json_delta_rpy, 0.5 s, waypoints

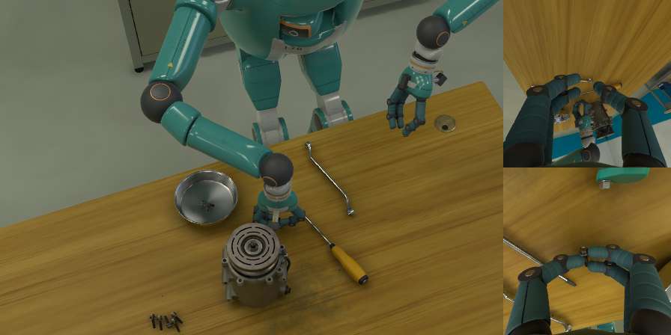R 579 -220 11, 0 0 -100, -33 -94 0, 3, tips 0 -12 129, 12 9 130, -12 8 130. L 497 105 160, 34 -34 -88, 94 21 28, 18, tips 0 18 145, 12 -17 147, -12 -17 147. Camera 1522 -479 1729, -54 12 -83, 28 96 -4

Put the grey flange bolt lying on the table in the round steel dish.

{"right": {"position": {"x": -47.9, "y": -43.9, "z": 52.9}, "rotation": {"roll": 0.6, "pitch": 1.8, "yaw": -3.8}, "grip": 0.00, "thumb": {"thumb_x": 0.0, "thumb_y": 2.0, "thumb_z": -1.0}, "index": {"index_x": 0.0, "index_y": -2.0, "index_z": -1.4}, "middle": {"middle_x": 0.0, "middle_y": -2.0, "middle_z": -1.0}}, "left": {"position": {"x": -0.1, "y": 0.0, "z": 0.0}, "thumb": {"thumb_x": 0.0, "thumb_y": -0.1, "thumb_z": 0.0}, "index": {"index_x": 0.0, "index_y": 0.4, "index_z": -0.1}, "middle": {"middle_x": 0.0, "middle_y": -0.1, "middle_z": -0.1}}}
